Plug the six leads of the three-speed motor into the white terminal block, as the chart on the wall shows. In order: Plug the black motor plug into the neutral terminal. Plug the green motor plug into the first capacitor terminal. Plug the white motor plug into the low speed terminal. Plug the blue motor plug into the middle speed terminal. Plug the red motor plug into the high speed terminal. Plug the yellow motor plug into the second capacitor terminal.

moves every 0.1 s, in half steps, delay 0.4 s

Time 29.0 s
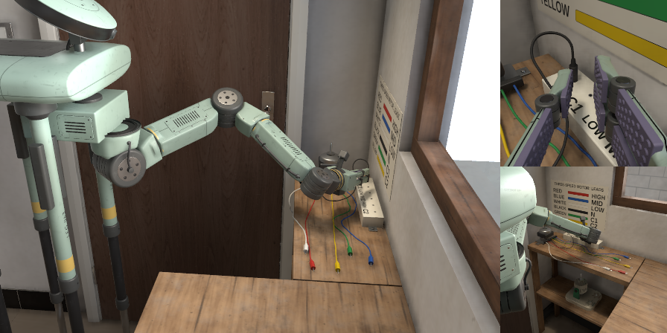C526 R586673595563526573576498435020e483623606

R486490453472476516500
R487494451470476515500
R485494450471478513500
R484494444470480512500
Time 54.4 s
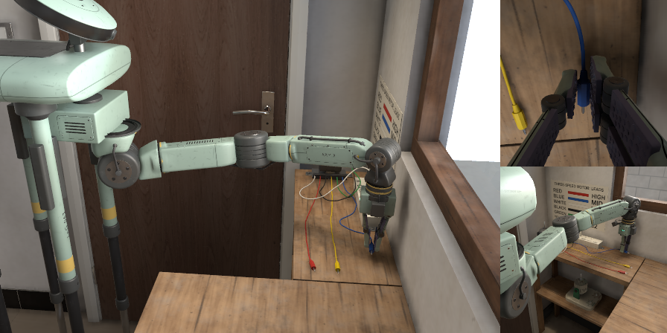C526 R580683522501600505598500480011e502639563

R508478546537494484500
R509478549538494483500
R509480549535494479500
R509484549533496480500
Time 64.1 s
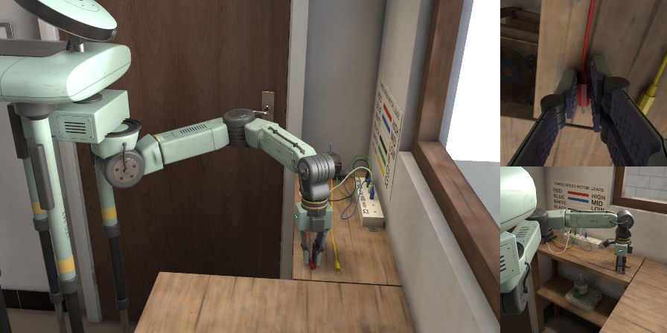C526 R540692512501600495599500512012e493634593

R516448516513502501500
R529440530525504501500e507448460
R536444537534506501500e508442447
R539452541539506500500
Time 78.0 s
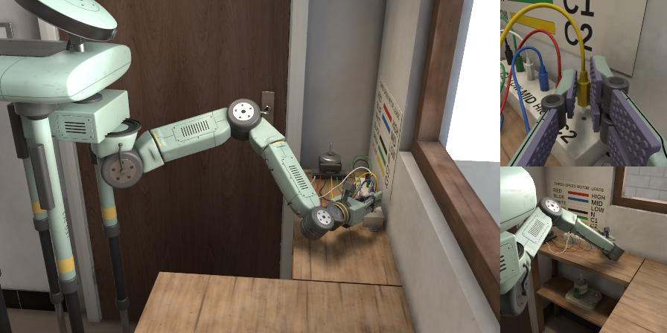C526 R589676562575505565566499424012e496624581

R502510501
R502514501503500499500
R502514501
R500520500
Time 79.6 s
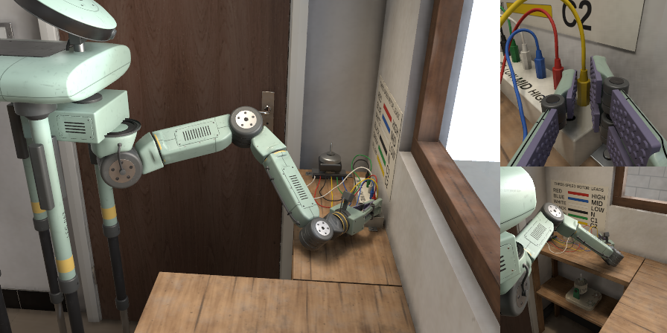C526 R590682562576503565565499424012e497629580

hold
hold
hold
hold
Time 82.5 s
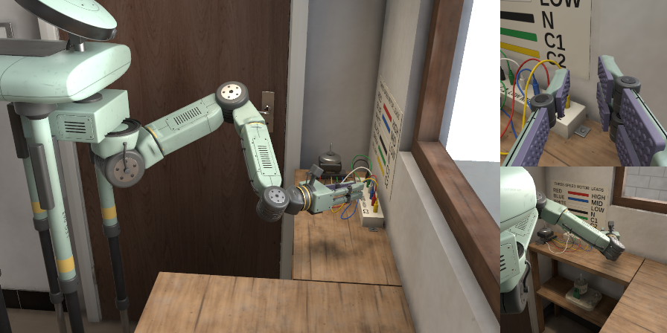C526 R569659543589505545545500411026e488615592

hold
hold
hold
hold
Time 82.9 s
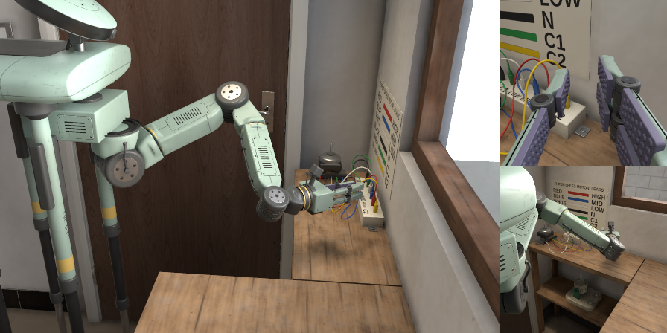C526 R569659543589505545545500411026e488615592

done
